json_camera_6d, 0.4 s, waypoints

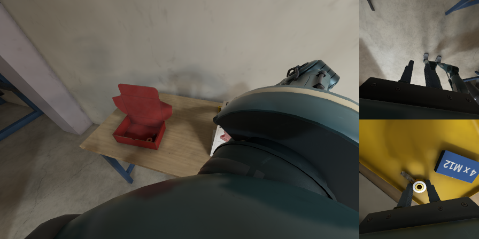R 441 26 781, 1 69 72, 66 -55 52, 34. L -446 384 227, 1 69 72, 69 -52 49, 29. Base. Head -46 46. Camera 603, 0 -69 -72
{"right": {"position": [0.441, 0.026, 0.781], "rotation": [-0.756, -0.470, 0.456, 0.655, -0.549, 0.519], "gripper": 0.034}, "left": {"position": [-0.446, 0.384, 0.227], "rotation": [-0.719, -0.499, 0.483, 0.695, -0.522, 0.495], "gripper": 0.029}, "base": [0.000, 0.000, 0.000], "head": [-0.804, 0.803]}

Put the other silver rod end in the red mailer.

{"right": {"position": [0.431, -0.040, 0.715], "rotation": [-0.751, -0.473, 0.461, 0.661, -0.545, 0.516], "gripper": 0.029}, "left": {"position": [-0.446, 0.383, 0.227], "rotation": [-0.719, -0.499, 0.483, 0.695, -0.522, 0.495], "gripper": 0.029}, "base": [0.000, 0.000, 0.000], "head": [-0.802, 0.803]}
